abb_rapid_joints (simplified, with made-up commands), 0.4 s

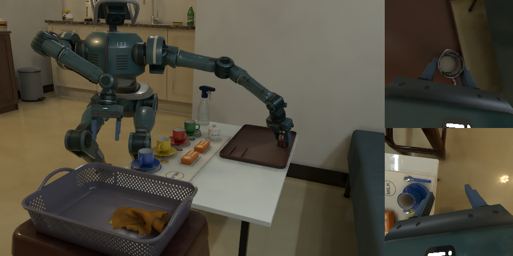R joints 102 -6 -118 81 -93 62 89, 489 86 122, 33 0 -94, 0 -100 0, 74. L joints 34 83 -66 41 79 -67 -79, 184 823 46, -35 35 -87, 70 71 0, 50. Torso joints 14. Base. Camera 1620 446 543, -95 -3 -31, -4 100 4
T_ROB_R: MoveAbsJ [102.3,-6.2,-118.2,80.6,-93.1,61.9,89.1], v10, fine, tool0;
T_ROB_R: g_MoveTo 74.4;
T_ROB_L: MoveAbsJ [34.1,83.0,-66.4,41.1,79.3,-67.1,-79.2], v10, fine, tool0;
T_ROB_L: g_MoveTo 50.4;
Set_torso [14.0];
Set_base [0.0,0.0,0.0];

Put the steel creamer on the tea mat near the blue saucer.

T_ROB_L: MoveAbsJ [34.3,86.6,-66.0,47.7,78.5,-68.8,-77.0], v80, fine, tool0;
T_ROB_L: g_MoveTo 44.5;
Set_base [-0.3,0.1,0.0];
